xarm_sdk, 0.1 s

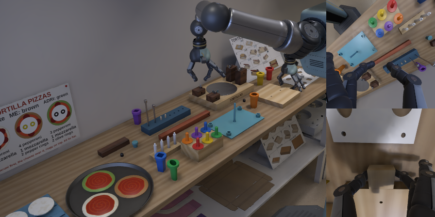R 437 -363 24, 0 -1 -100, -99 -12 0, 52, tips 0 -35 144, 23 90 139, 0 35 146, -23 89 140. L 477 348 309, 1 -1 -100, 64 76 0, 26, tips 0 23 145, 23 -102 129, 0 -21 146, -23 -101 130. Base. Camera -544 1423 949, 68 -56 -47, -66 -74 -8
right.set_servo_cartesian([436.8, -363.5, 24.0, -179.8, -0.5, -82.9])
right.set_gripper_position(351)
right.move_thumb(0.0, -34.9, 144.2)
right.move_index(23.0, 90.1, 139.0)
right.move_middle(0.0, 34.8, 146.4)
right.move_ring(-23.0, 88.6, 139.9)
left.set_servo_cartesian([476.8, 348.1, 309.1, -179.9, 0.5, 139.9])
left.set_gripper_position(178)
left.move_thumb(0.0, 22.9, 144.8)
left.move_index(23.0, -102.1, 129.1)
left.move_middle(0.0, -21.1, 146.5)
left.move_ring(-23.0, -101.3, 130.4)
base.move(0.0, 0.0, 0.0)

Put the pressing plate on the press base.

right.set_servo_cartesian([451.7, -359.5, 25.6, -180.0, -0.2, -73.0])
right.set_gripper_position(249)
right.move_thumb(0.0, -6.9, 135.8)
right.move_index(23.0, 85.4, 141.8)
right.move_middle(0.0, -7.1, 130.0)
right.move_ring(-23.0, 83.0, 142.7)
left.set_servo_cartesian([477.1, 348.0, 309.0, -179.9, 0.5, 139.9])
left.set_gripper_position(181)
left.move_thumb(0.0, 23.2, 144.8)
left.move_index(23.0, -102.2, 129.1)
left.move_middle(0.0, -20.8, 146.4)
left.move_ring(-23.0, -103.1, 129.2)
base.move(-0.1, -0.1, 0.0)
